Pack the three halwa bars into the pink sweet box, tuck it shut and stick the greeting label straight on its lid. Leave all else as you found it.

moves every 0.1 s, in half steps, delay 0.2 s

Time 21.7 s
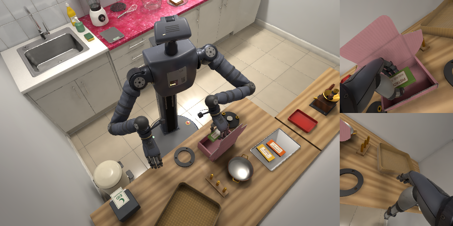C555 R469758358500600500541500409096t515488623i521606624m504606625r487607622l472604602e404763406 L557773396492599493436501577046t515485624i521425625m504424625r488424621l472428609e609747463

L508572492
L501572498e497518519
L498564501
L500552500
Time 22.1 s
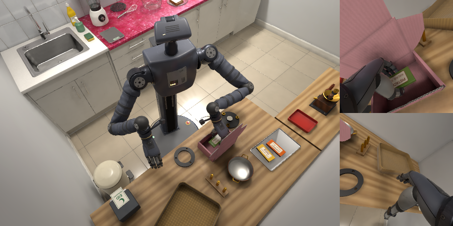C555 R469758358500600500541500409096t515488623i521606624m504606625r487607622l472604602e404763406 L559787393491599493436500577046t515485624i521425625m504424625r488424621l472428609e609751468

L498536501
L501522502
hold
hold
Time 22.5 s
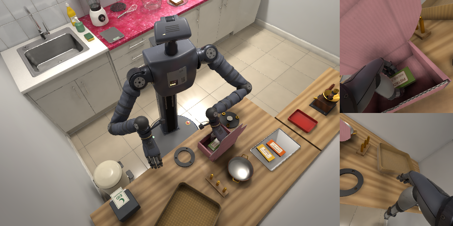C555 R469758358500600500541500409096t515488623i521606624m504606625r487607622l472604602e404763406 L559799393492599493436500577046t515485624i521425625m504424625r488424621l472428609e607754470

L500500500
hold
Lt500491499i500505500m500503500
Lt500497500i500502500m500501500r500501500
Lt500501500i500499500m500499500r500499500l500499500
Lt500502500i500498500m500498500r500498500l500497500
Lt500503500i500497500m500496500r500496500l500496500
Lt500504500i500496500m500495500r500495500l500495500
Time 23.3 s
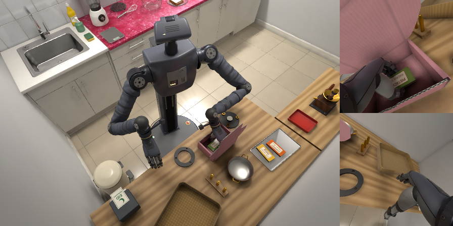C555 R469758358500600500541500409096t515488623i521606624m504606625r487607622l472604602e404763406 L559800394492599493436500577048t515486625i521424626m504424625r488424621l472428609e607755471

Lt500503500i500495500m500494500r500495500l500490500
Lt500501500m500495500
Lm500496500
L500488500t500499500
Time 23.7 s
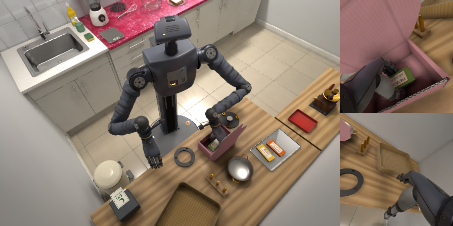C555 R469758358500600500541500409096t515488623i521606624m504606625r487607622l472604602e404763406 L559800394492599493436500577056t515490624i521419626m504419625r488418621l472420609e607755471

L500472500
L500448500m500501500
L499428502m500502500e511474480
L501412504e512466476
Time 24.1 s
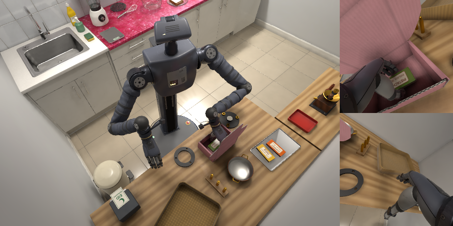C555 R469758358500600500541500409096t515488623i521606624m504606625r487607622l472604602e404763406 L559797393492599493436500577058t515489624i521417626m504415625r488417621l472415609e608754470

L503406510e513466478
L507404519e514464484
L511402528e518460489
L517398533e520454491
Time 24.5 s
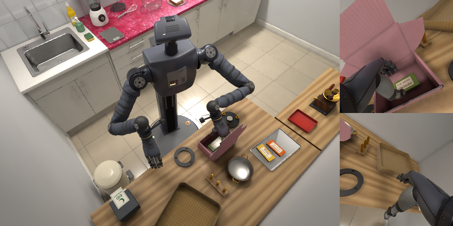C555 R469758358500600500541500409096t515488623i521606624m504606625r487607622l472604602e404763406 L559777395491599493436500577057t515489624i521417626m504417625r488417621l472415609e611746465

L521400532500496500500e530430490
L530402527500488500500e537404492
L539402523502480499500e536388497
L546408519502472499500e530388503
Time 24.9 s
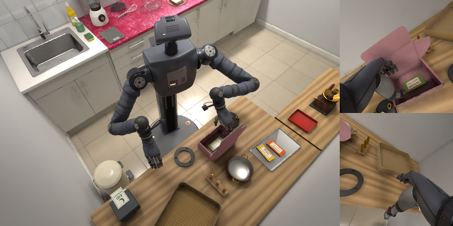C555 R469758358500600500541500409096t515488623i521606624m504606625r487607622l472604602e404763406 L562758401491599492435500576057t515489624i521417626m504417625r488417621l472415609e615737464

L553416513502466499500e526394512
L560422507502464499500e520398520
L568430499500464500500e514408529
L580450491500470500500e516424547
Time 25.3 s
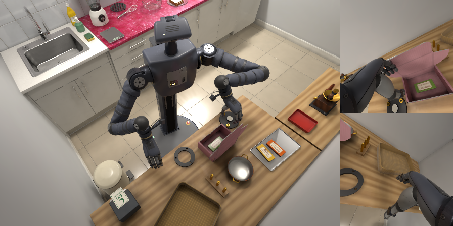C555 R469758358500600500541500409096t515488623i521606624m504606625r487607622l472604602e404763406 L572739405493599491422500563057t515489624i521417626m504417625r488417621l472415609e621714465

L591472483500476500500e514440554
L595506477500474500500e510460545
L590540474500470500500e507490527
L582560473500466500500
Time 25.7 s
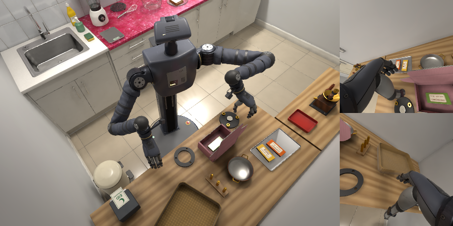C555 R469758358500600500541500409096t515488623i521606624m504606625r487607622l472604602e404763406 L588728403495599490410500544057t515489624i521417626m504417625r488417621l472415609e625697474

L576566474500464500500
L572568475499462498500
L573568477499462498500
L573566477499462498500
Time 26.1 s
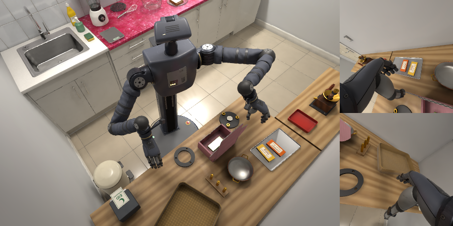C555 R469758358500600500541500409096t515488623i521606624m504606625r487607622l472604602e404763406 L608740398497599490401499517057t515489624i521417626m504417625r488417621l472415609e626700476

L573566477500462500500
L570568476500462500500e490522470
L571566478499462498500
L571566478499462498500
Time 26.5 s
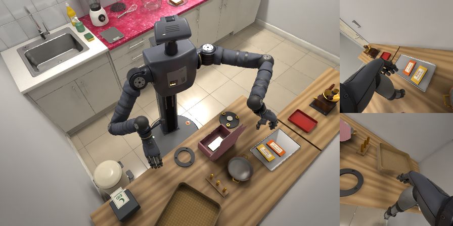C555 R469758358500600500541500409096t515488623i521606624m504606625r487607622l472604602e404763406 L622753393500599490400499492057t515489624i521417626m504417625r488417621l472415609e625705472

L571566478499462498500
L572566475498462499500
L570564476500464500500
L558554479500468500500
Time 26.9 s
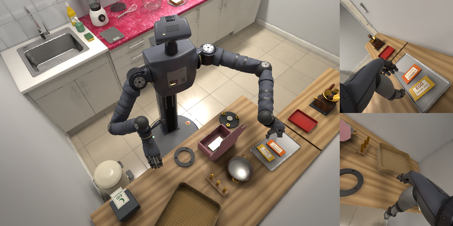C555 R469758358500600500541500409096t515488623i521606624m504606625r487607622l472604602e404762407 L640769388504600491408500462057t515489624i521417626m504417625r488417621l472415609e620712461

L544542485499476498500
L525522492498486499500
hold
hold
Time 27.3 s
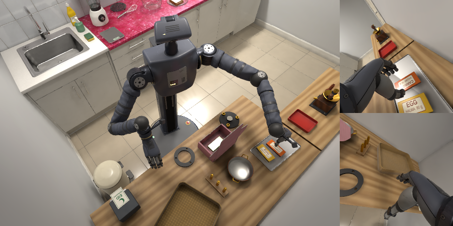C555 R469758358500600500541500409096t515488623i521606624m504606625r487607622l472604602e404762406 L651779384505600492417500444057t515489624i521417626m504417625r488417621l472415609e615717453

hold
hold
hold
L500516500t500503500i500497500m500498500r500497500l501499500
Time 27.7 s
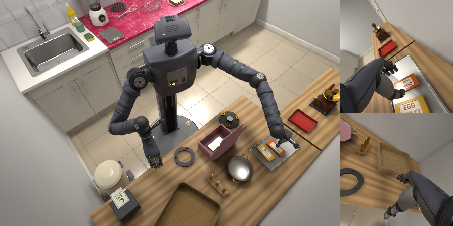C555 R469758358500600500541500409096t515488623i521606624m504606625r487607622l472604602e404762406 L652780384506599491418499442057t515489624i521417626m504417625r488417621l472415609e614718452

L500532500
L501550502502500499500t500502500i500498500l500499500
L502558499l500498500e485522483
L502552499
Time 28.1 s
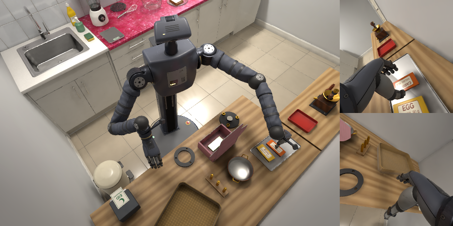C555 R469758358500600500541500409096t515488623i521606624m504606625r487607622l472604602e404762406 L652784384506599491418500442061t515491624i521415626m504415625r488414621l473414609e613719452

L500542500500498500500l500499500
L499534502
L499528502
L500522500
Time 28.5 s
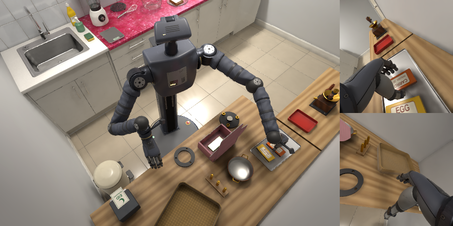C555 R469758358500600500541500409096t515488623i521606624m504606625r487607622l472604602e404763406 L652795384506600492419500442062t515492624i521415626m504415625r488414621l473412609e610724449

L500518500
L500510500
hold
hold
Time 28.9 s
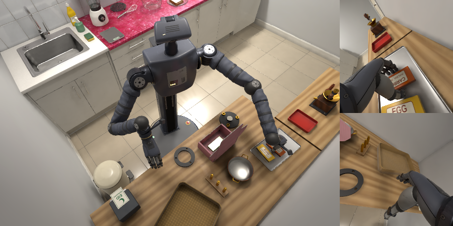C555 R469758358500600500541500409096t515488623i521606624m504606625r487607622l472604602e404763406 L652799384506600492419500442062t515492624i521415626m504415625r488414621l473412609e609727448

hold
Lt500495500i500505500m500505500r500505500l500505500
hold
Li500505500m500505500r500505500l500505500
Lt500496500i500505500m500505500r500505500l500505500
Lt500496500i500505500m500505500r500505500l500505500
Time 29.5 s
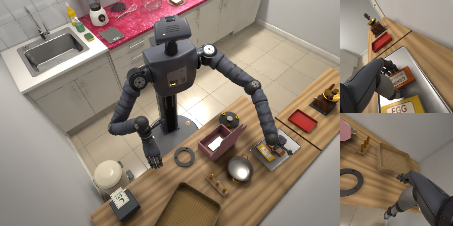C555 R469758358500600500541500409096t515488623i521606624m504606625r487607622l472604602e404763406 L652799384506600492419500442055t515488624i521418626m504418625r488418621l473417609e608727448

Lt500496500i500505500m500505500r500505500l500505500
Lt500501500i500501500m500499500r500506500l500505500
Lt500495499i500502499m500499500r499500500
Lt500490499i500504499m500501500r500501500
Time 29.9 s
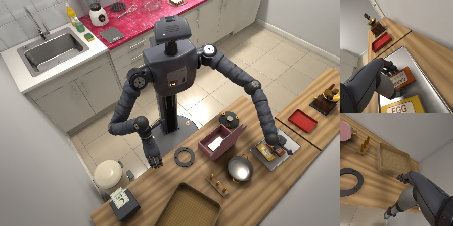C555 R469758358500600500541500409096t515488623i521606624m504606625r487607622l472604602e404763406 L652799384506599492419500442048t515486625i521424626m504423625r488424622l473423609e609727448

Lt500487498i500506499m500503499r500502500
L500496500t500489499
L500486500t500489498i499508499m500504499l500501500
L500464500t500489499
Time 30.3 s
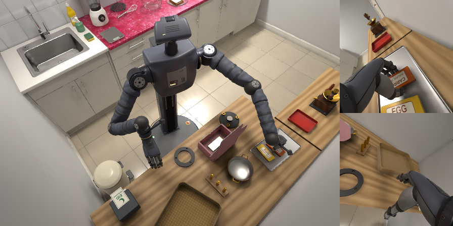C555 R469758358500600500541500409096t515488623i521606624m504606625r487607622l472604602e404763406 L652799384506600492419500442046t515484624i521424625m504423625r487424622l473426609e608727448

L500436500m500503500r501503499
L492410502500504500500
L481398507500510500500e535442532
L464402513500520500500
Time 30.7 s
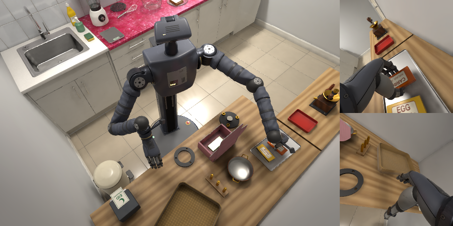C555 R469758358500600500541500409096t515488623i521606624m504606625r487607622l472604602e404763406 L652790384506599492419500442046t515485624i521425625m504424625r488425622l473427609e611724449

L445414518500530500500
L431424522500536500500
L427428523501538502500
L427432521501538502500
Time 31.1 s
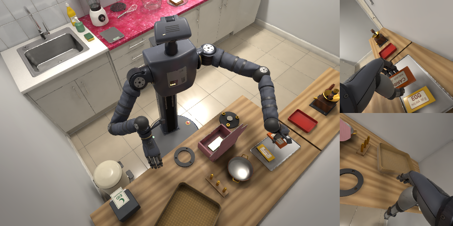C555 R469758358500600500541500409096t515488623i521606624m504606625r487607622l472604602e404763406 L643770387505599491410501457046t515485624i521425625m504424625r488425621l473427609e619713459

L425434522501538502500
L425436522502538499500e513470534
L426436523502540499500e509468529
L426434523501540502500e506470523
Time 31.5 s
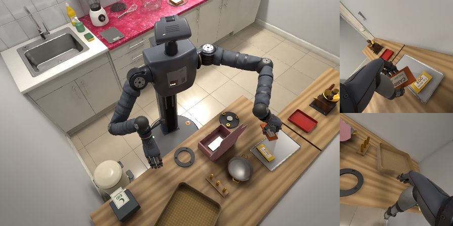C555 R469758358500600500541500409096t515488623i521606624m504606625r487607622l472604602e404763406 L627756392502599490401500483046t515485624i521425625m504424625r488425621l473427609e624707469

L425434522501538502500e506474521
L427434521501538502500
L427434521501540502500
L423436522501538502500
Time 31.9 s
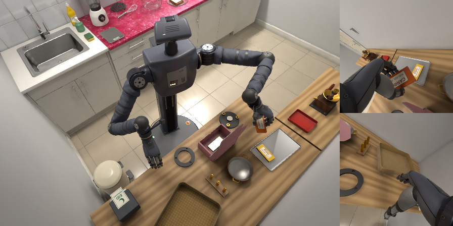C555 R469758358500600500541500409096t515488623i521606624m504606625r487607622l472604602e404763406 L611742396499599489401501512046t515485624i521425625m504424625r488425621l473427609e625701474

L418438526502536499500e496466499
L410456526502532499500t500488498i501506499r500502500e492456492
L405482523501526502500e485452483
L408518518501524502500e486466477
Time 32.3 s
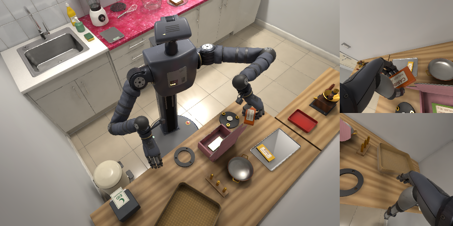C555 R469758358500600500541500409096t515488623i521606624m504606625r487607622l472604602e404763406 L594729401497600491408501538046t515485624i521425625m504424625r488425621l473427609e625695476

L418548509501530502500e489492474
L430568502501536502500
L439576495501538502500
L444582492500534500500
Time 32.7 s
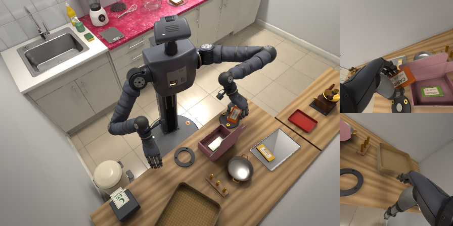C555 R469758358500600500541500409096t515488623i521606624m504606625r487607622l472604602e404763406 L575735404494599492418500557046t515485624i522424625m504424625r488424622l473427609e622688471

L446588485500530500500
L451594480500522500500
L460598473501512502500
L468590473499506502500
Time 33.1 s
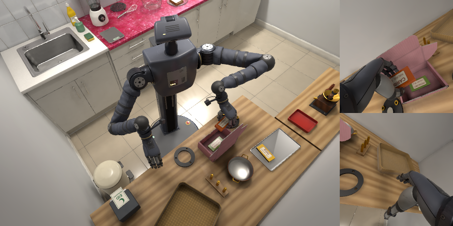C555 R469758358500600500541500409096t515488623i521606624m504606625r487607622l472604602e404763406 L563753402493600494433500575046t515485624i522424625m504424625r488424622l473427609e621697464

L477576477498502501500
L486550485
L494520493
L498502499
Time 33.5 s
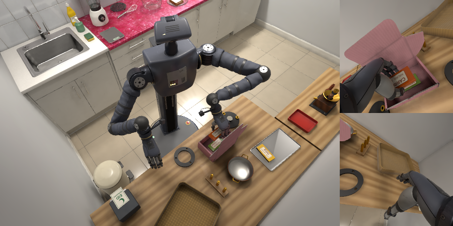C555 R469758358500600500541500409096t515488623i521606624m504606625r487607622l472604602e404763406 L557771397492600494437500577046t515485624i522424625m504424625r488424622l473427609e617708455

hold
hold
L505516497
L510534491
L513550488e498520501
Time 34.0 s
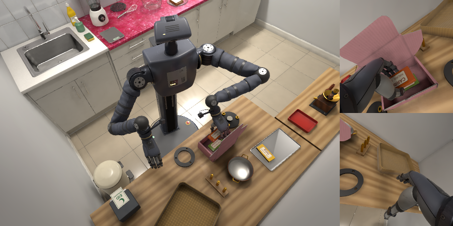C555 R469758358500600500541500409096t515488623i521606624m504606625r487607622l472604602e404763406 L557772396492599493436500577046t515485624i522424625m504424625r488424622l473427609e616710454

L513558486e498526501
L508564492e493532498
L503564497e493534498
L500554500e493530498
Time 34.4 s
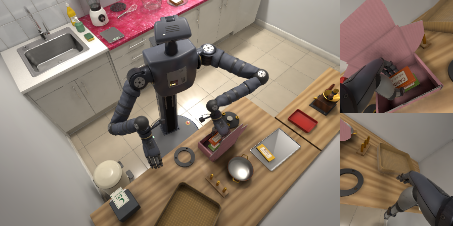C555 R469758358500600500541500409096t515488623i521606624m504606625r487607622l472604602e404763406 L559782394492599494436500577046t515485624i522424625m504424625r488424622l473427609e616715454

L498542501e493526498
L500528500e496516499
L500518500e498508499
L500508500
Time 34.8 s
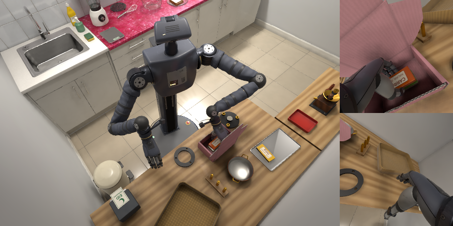C555 R469758358500600500541500409096t515488623i521606624m504606625r487607622l472604602e404763406 L559793393492599494436500577046t515485624i522424625m504424625r488424622l473427609e614721454

hold
hold
Lt500491499i499505499
Lt500497500i500502500m500501500r500501500
Lt500501500i500499500m500499500r500499500l500499500
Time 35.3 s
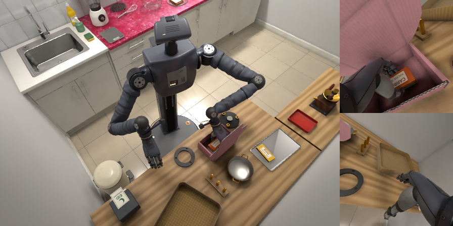C555 R469758358500600500541500409096t515488623i521606624m504606625r487607622l472604602e404763406 L559796393492599493436500577046t515485624i521424625m504424625r488424622l473427609e614722453

Lt500502500i500498500m500498500r500498500l500497500
Lt500503500i500497500m500496500r500496500l500496500
Lt500504500i500496500m500495500r500495500l500495500
Lt500502500i500496500r500494500l500490500
Li500497500m500497500r500496500l500492500
L500498500
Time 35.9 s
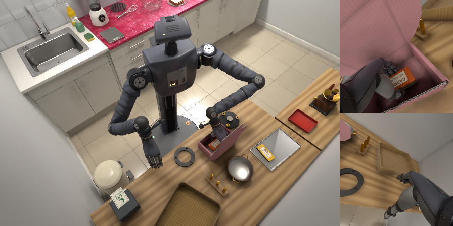C555 R469758358500600500541500409096t515488623i521606624m504606625r487607622l472604602e404763406 L559796393492599494436500577055t515489624i521420625m504419625r488419622l472422609e614722453

L501488502
L501472502
L500448500
L499428502e509462504
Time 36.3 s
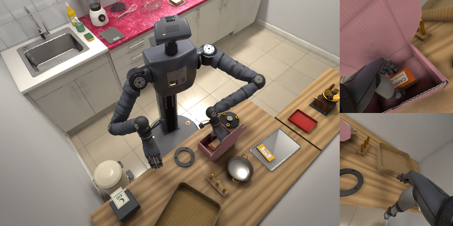C555 R469758358500600500541500409096t515488623i521606624m504606625r487607622l472604602e404763406 L559794393492599494436500577057t515490624i521418625m504417625r488417622l472415609e614722454

L502412508e512446507
L505404513
L509402520
L512400524
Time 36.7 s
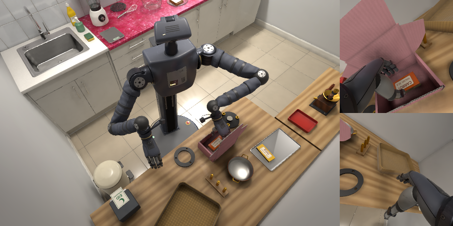C555 R469758358500600500541500409096t515488623i521606624m504606625r487607622l472604602e404763406 L560778394492599493436500577057t515490624i521418625m504417625r488417622l472415609e616714455

L515398527500498500500e517442533
L519398526500496500500e513442534
L524400523502490499500e510444532
L531402517502482499500e508450529
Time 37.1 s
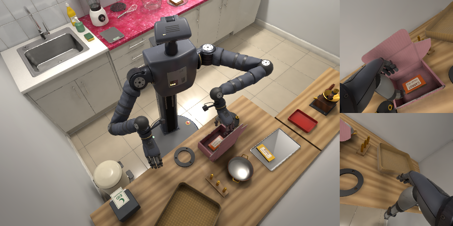C555 R469758358500600500541500409096t515488623i521606624m504606625r487607622l472604602e404763406 L563754400492599493435501576057t515490624i521418625m504417625r488417622l472415609e621700463

L540410510500472500500e502454522
L546422502500466500500
L556436492500462500500
L565450479500462500500
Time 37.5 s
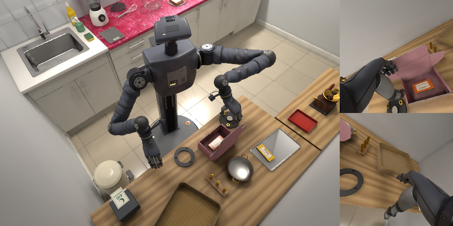C555 R469758358500600500541500409096t515488623i521606624m504606625r487607622l472604602e404763406 L571735403494599491422500563057t515490624i521418625m504417625r488417622l472415609e622690468

L576468466500464500500
L585482455502466499500
L590500450500464500500e498502494
L588518448500464500500e496506486
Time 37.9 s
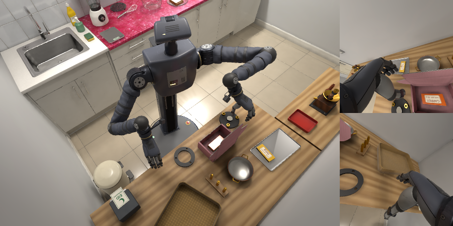C555 R469758358500600500541500409096t515488623i521606624m504606625r487607622l472604602e404763406 L584727398495599490410500543057t515490624i521418625m504417625r488417622l472415609e621688469

L581540454499464498500
L573560462499464498500
L565576471499464498500
L560586478499462498500
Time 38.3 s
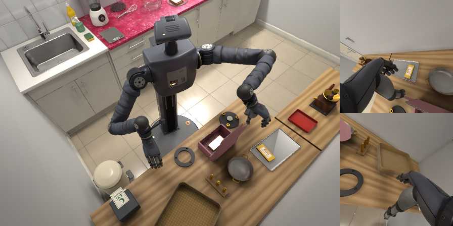C555 R469758358500600500541500409096t515488623i521606624m504606625r487607622l472604602e404762406 L603733388498599490402499517057t515490624i521418625m504417625r488417622l472415609e621690466

L557590481498462499500e491534473
L555590482498464499500
L555586480500464500500
L555588480500464500500
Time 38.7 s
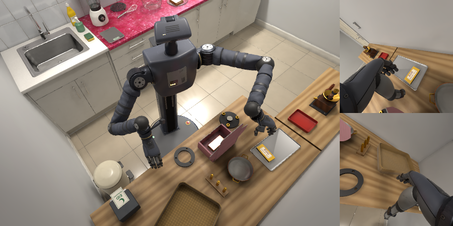C555 R469758358500600500541500409096t515488623i521606624m504606625r487607622l472604602e404763406 L616751383501599490400500490057t515490624i521418625m504417625r488417622l472415609e620697461

L555590480499464498500
L553586482499464498500
L545572484500470500500
L534556489500476500500e474528472
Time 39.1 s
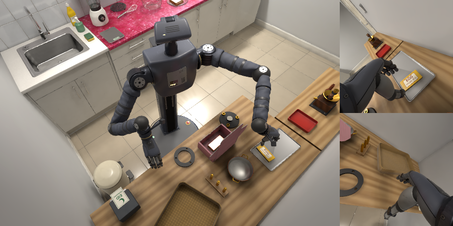C555 R469758358500600500541500409096t515488623i521606624m504606625r487607622l472604602e404763406 L628770379504600491407500464057t515490624i521418625m504417625r488417622l472415609e616707453

L519530493498486499500e485512481
hold
L500500500
hold
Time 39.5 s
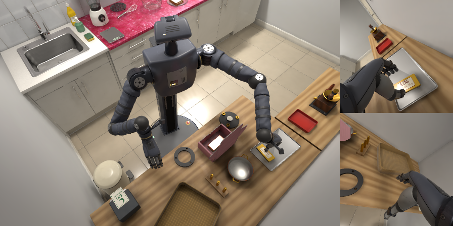C555 R469758358500600500541500409096t515488623i521606624m504606625r487607622l472604602e404763406 L634780377505599491413500451057t515490624i521418625m504417625r488417622l472415609e611713447

L500502500t500502500i500497500m500498500r500498500l500498500
L500514500
L500532500m500498500r500498500l500498500
L499550498
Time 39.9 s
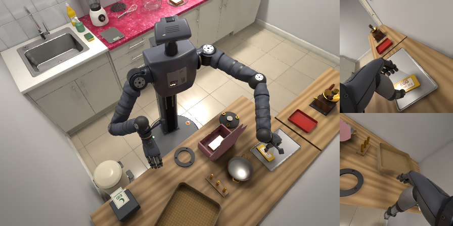C555 R469758358500600500541500409096t515488623i521606624m504606625r487607622l472604602e404763406 L634781376505599491413500451060t515491624i521416625m504416625r488415622l472413609e611714447

L499558498
L500552500500498500500
L500542500
L500534500
